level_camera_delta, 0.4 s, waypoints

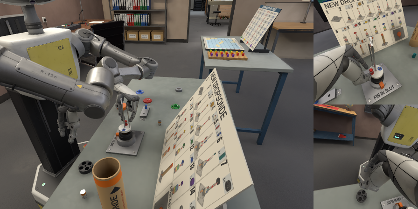R -302 403 475, -24 93 -28, -77 0 64, 19, tips 14 25 134, 16 74 135, 7 47 80, -11 44 71. L -131 458 649, -8 93 -37, -97 2 26, 8, tips 16 -33 133, 17 -67 135, 7 -48 69, -11 -46 62. Base. Camera 566, -1 52 86, 100 1 0

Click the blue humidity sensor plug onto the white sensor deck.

R505501509500491500495t500502500i499498500m500501500r500500499 L557490542501498500509t499506501i499493500m500502507r500502508
